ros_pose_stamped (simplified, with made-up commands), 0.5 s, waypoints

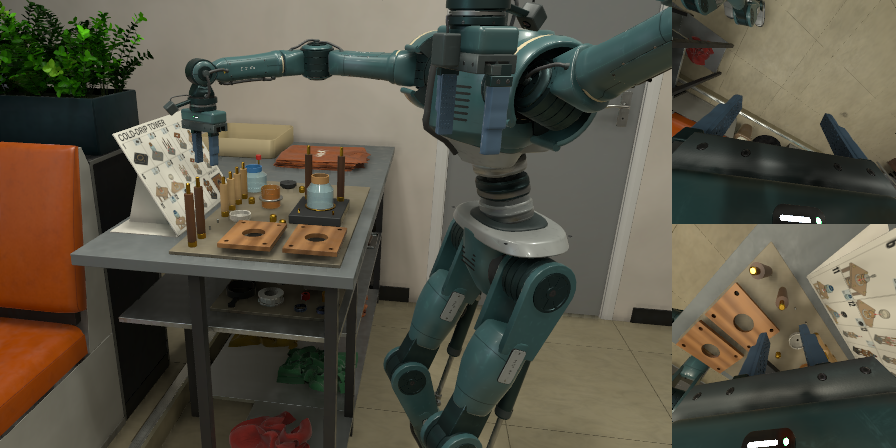R 582 -365 211, 0 0 -100, 67 -74 0, 42. L 290 420 412, 0 0 -100, 0 100 0, 110. Base. Camera 603 1025 534, -23 -91 -34, -97 24 2
right_pose: {position: {x: 0.5817, y: -0.3654, z: 0.2108}, orientation: {x: 0.934, y: 0.357, z: 0.000, w: 0.001}}
right_gripper: {position: 0.0421}
left_pose: {position: {x: 0.2903, y: 0.4198, z: 0.4123}, orientation: {x: 0.000, y: 1.000, z: 0.000, w: 0.000}}
left_gripper: {position: 0.1100}
base: {forward: 0.0000, left: 0.0000, turn_left: 0.000}

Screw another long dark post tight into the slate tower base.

right_pose: {position: {x: 0.6070, y: -0.3518, z: 0.1957}, orientation: {x: 0.899, y: 0.437, z: 0.002, w: 0.007}}
left_pose: {position: {x: 0.2901, y: 0.4198, z: 0.4126}, orientation: {x: 0.000, y: 1.000, z: 0.000, w: 0.000}}
base: {forward: -0.0001, left: -0.0001, turn_left: 0.000}
